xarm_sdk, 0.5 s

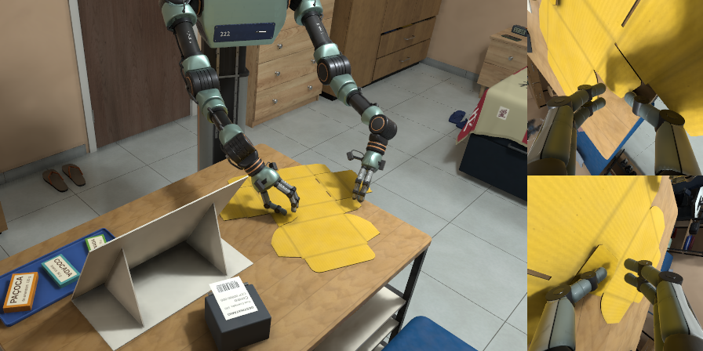R 733 -60 35, 48 53 -70, 47 52 71, 24, tips 0 -20 144, 12 21 147, -12 21 147. L 733 189 28, 44 -47 -77, -51 57 -64, 26, tips 0 22 145, 12 -21 147, -12 -21 147. Base. Camera 1806 -627 955, -76 34 -56, 36 93 7
right.set_servo_cartesian([732.9, -60.4, 35.2, 134.7, 0.2, 138.0])
right.set_gripper_position(160)
right.move_thumb(0.0, -20.2, 144.4)
right.move_index(11.5, 20.6, 146.8)
right.move_middle(-11.5, 20.6, 146.8)
left.set_servo_cartesian([732.8, 189.4, 28.3, -140.1, 0.6, -137.6])
left.set_gripper_position(175)
left.move_thumb(0.0, 22.1, 145.2)
left.move_index(11.5, -21.0, 146.8)
left.move_middle(-11.5, -21.0, 146.8)
base.move(0.0, 0.0, 0.0)

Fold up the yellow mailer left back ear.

right.set_servo_cartesian([730.7, -60.6, 21.8, 135.1, -0.2, 138.1])
right.set_gripper_position(324)
right.move_thumb(0.0, -44.4, 148.8)
right.move_index(11.5, 20.9, 146.9)
right.move_middle(-11.5, 20.9, 146.9)
left.set_servo_cartesian([732.9, 182.1, 35.9, -140.1, 0.0, -137.7])
left.set_gripper_position(182)
left.move_thumb(0.0, 22.9, 145.9)
left.move_index(11.5, -21.1, 146.8)
left.move_middle(-11.5, -21.1, 146.8)
